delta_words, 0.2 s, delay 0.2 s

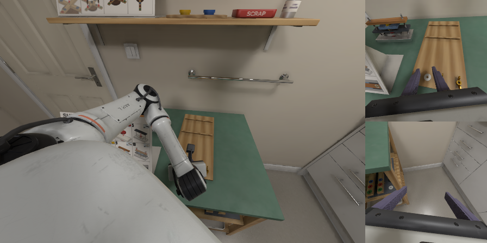R 483 588 -81, 38 71 60, 85 0 -53, 128. L 5 522 303, -7 73 68, 99 0 11, 40. Base. Head 42 42. Camera 1377, 0 67 74, 100 0 0

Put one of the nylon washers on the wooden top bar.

L right 1 down 8 tipaway 0 close 4 B500500500 E500500
